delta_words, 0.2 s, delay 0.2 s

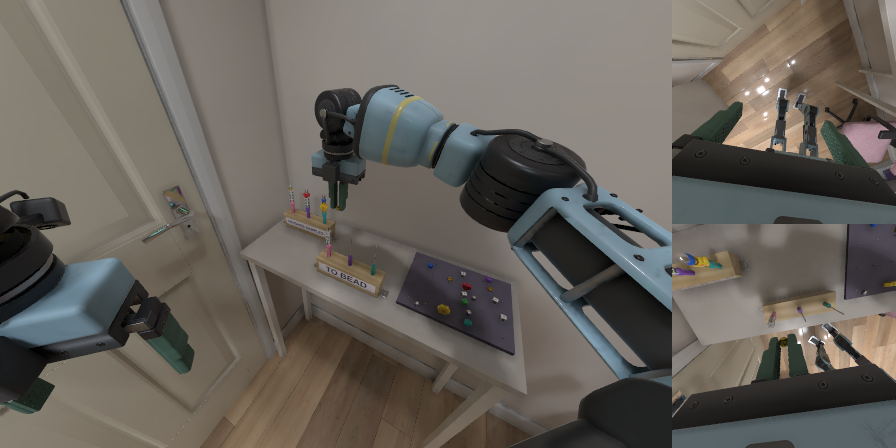R 5 287 470, 0 100 0, 88 0 -47, 12. L -210 239 84, 0 100 0, 97 0 26, 110. Base. Camera 1336, 0 60 80, 100 0 0

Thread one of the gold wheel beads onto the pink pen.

R left 26 down 54 away 12 tipaway 0 close 4 L right 0 B500500500
